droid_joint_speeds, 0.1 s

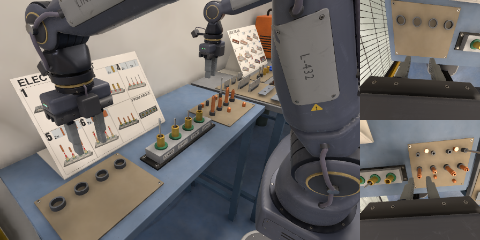R joints -18 33 -7 83 -17 69 18, 512 -151 175, 0 0 -100, 0 -100 0, 26. L joints 19 18 0 86 -20 71 -13, 448 411 184, 0 0 -100, 0 -100 0, 42. Torso joints 529. Base. Camera 73 574 448, 55 -67 -50, -77 -64 0

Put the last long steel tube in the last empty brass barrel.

[0.44, -0.05, -0.08, -0.20, 0.02, 0.07, -0.55, 0.76, 0.00, 0.00, 0.00, 0.00, 0.00, 0.00, 0.00, 0.62, 0.000, 0.000, 0.000, 0.00]
